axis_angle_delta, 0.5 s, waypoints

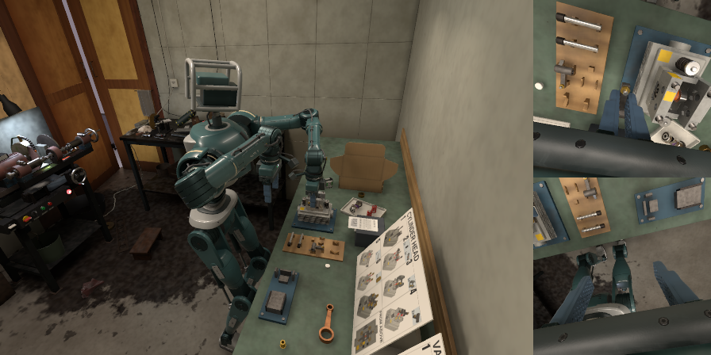R 300 -202 314, -1 1 -100, -2 -100 -1, 80. L 420 -16 151, 1 -1 -100, 1 100 -1, 9. Base. Camera 552 -1034 882, -26 82 -51, 96 27 -6

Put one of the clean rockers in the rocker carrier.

right position: 0.0 0.0 0.0
left position: -3.7 8.8 2.3; rotation: 0.61 0.79 0.12 0.6; gripper: 0.0
base: 0.0 0.0 0.0
